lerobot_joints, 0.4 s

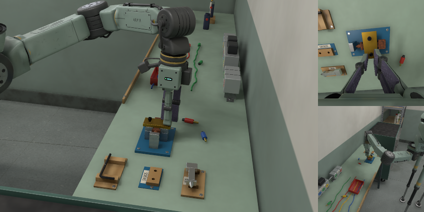R joints -54 101 76 105 -105 -100 -43, 697 2 75, 0 0 -100, 18 98 0, 15. Torso joints 569. Base. Camera 691 -896 543, -2 90 -44, 100 5 6
{"j1.pos": -54.3, "j2.pos": 101.4, "j3.pos": 75.9, "j4.pos": 104.8, "j5.pos": -104.9, "j6.pos": -100.3, "j7.pos": -42.7, "grip.pos": 12, "t1.pos": 569.3, "forward.pos": 0.0, "left.pos": 0.0, "turn_left.pos": 0.0}

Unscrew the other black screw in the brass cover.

{"j1.pos": -54.5, "j2.pos": 102.5, "j3.pos": 76.5, "j4.pos": 105.8, "j5.pos": -105.8, "j6.pos": -99.2, "j7.pos": 10.7, "grip.pos": 12, "t1.pos": 568.7, "forward.pos": 0.0, "left.pos": 0.0, "turn_left.pos": 0.0}
